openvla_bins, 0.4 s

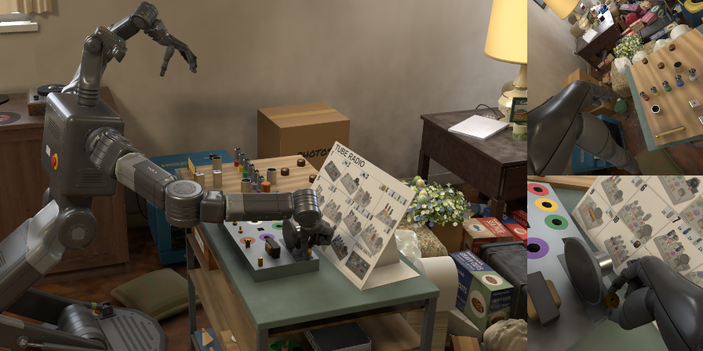R 123 207 1921, -16 86 48, 58 -31 75, 9, tips 9 29 125, 20 61 125, 7 45 70, -10 42 62, -22 41 56. L -294 -360 2379, -1 92 39, -88 18 -44, 96, tips 15 12 123, 21 -106 124, 4 -106 125, -13 -107 122, -28 -104 102. Base. Camera 1006, 1 -92 -39

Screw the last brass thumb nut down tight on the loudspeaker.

128 128 128 128 128 128 29 126 112 131 125 143 132 128 128 128 128 128 128 128 128 128 128 128 128 128 128 128 255 128 128 128 128 128 128 128 128 128 128 128 128 128 128 128 128 128 128
